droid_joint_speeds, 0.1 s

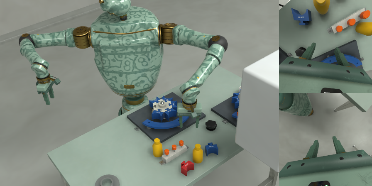R joints 89 90 -85 127 123 -107 -12, 334 -404 149, 0 0 -100, 99 -12 0, 47. L joints 110 53 -121 94 122 -83 60, 499 327 99, 0 -1 -100, -3 -100 1, 64. Torso joints 352. Base. Camera 1765 278 1244, -80 -11 -59, -7 99 -8

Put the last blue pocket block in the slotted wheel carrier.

[0.00, -0.01, 0.00, -0.01, 0.00, 0.00, 0.00, 0.57, -0.30, -0.21, 0.19, -1.25, 0.34, -0.11, -0.62, 0.42, 0.000, 0.000, 0.000, 0.00]
